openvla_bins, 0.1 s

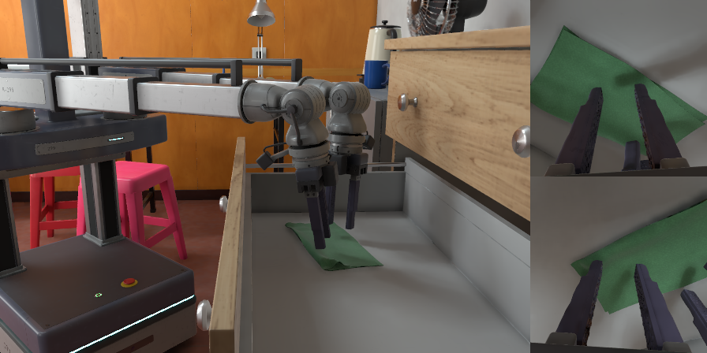R 103 108 832, 17 95 26, 32 -31 90, 34. L 148 87 920, -5 98 19, 81 15 -57, 34. Camera 922, 0 -97 -26

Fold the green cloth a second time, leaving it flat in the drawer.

128 127 131 128 119 126 110 129 129 125 127 154 137 108
